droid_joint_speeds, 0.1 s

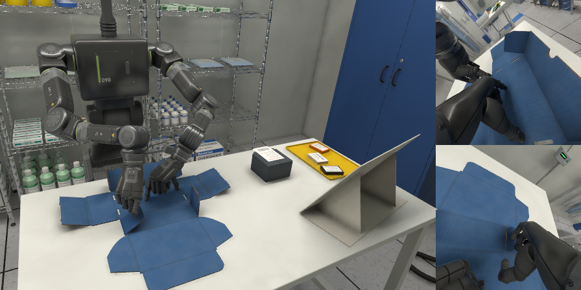R joints 59 4 -49 57 19 -87 62, 610 -70 33, -16 7 -98, 88 -43 -18, 29, tips 16 16 107, 16 76 108, 6 44 74, -10 40 66, -21 39 60. L joints 58 18 -60 64 82 -65 -50, 537 30 13, 0 -2 -100, -15 99 -2, 72, tips 15 14 122, 15 -102 125, 6 -44 74, -10 -40 66, -21 -39 60. Torso joints 349. Base. Camera 1401 -261 658, -77 45 -45, 47 88 6

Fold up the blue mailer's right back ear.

[-0.07, 0.09, -0.09, 0.00, 0.21, 0.37, -0.56, 0.69, 0.000, 0.000, 0.000, 0.000, 0.000, 0.000, 0.000, 0.000, 0.000, 0.000, 0.000, 0.000, 0.000, 0.000, 0.000, 0.00, 0.00, 0.00, 0.00, 0.00, 0.00, 0.00, 0.40, -0.009, 0.010, -0.007, 0.000, 0.000, 0.000, 0.000, 0.000, 0.000, 0.000, 0.000, 0.000, 0.000, 0.000, 0.000, -0.001, 0.000, 0.000, 0.00]
